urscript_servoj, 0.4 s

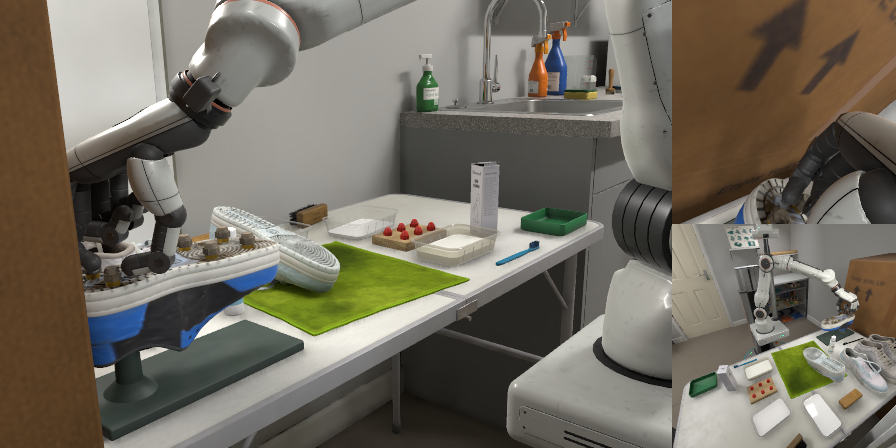R joints -56 10 101 -36 35 30, 456 527 858, 9 7 -99, 80 59 11, 9, tips 24 45 155, 25 89 156, 9 61 105, -14 57 94, -31 56 85. Torso joints 282. Base. Camera -164 844 1072, 66 -71 -24, -73 -68 -3
servoj([-0.9754, 0.1746, 1.7628, -0.6275, 0.6049, 0.5228])
rq_move(239)
set_thumb([0.024, 0.045, 0.155])
set_index([0.025, 0.089, 0.156])
set_middle([0.009, 0.061, 0.105])
set_ring([-0.014, 0.057, 0.094])
set_little([-0.031, 0.056, 0.085])
set_torso([0.282])
set_base([0.000, 0.000, 0.0000])

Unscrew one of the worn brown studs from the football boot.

servoj([-1.0428, 0.2092, 1.7252, -0.9058, 0.7839, 0.8603])
rq_move(238)
set_index([0.024, 0.088, 0.157])
set_middle([0.009, 0.062, 0.106])
set_ring([-0.014, 0.057, 0.093])
set_little([-0.030, 0.056, 0.085])
set_base([0.000, 0.000, -0.0001])
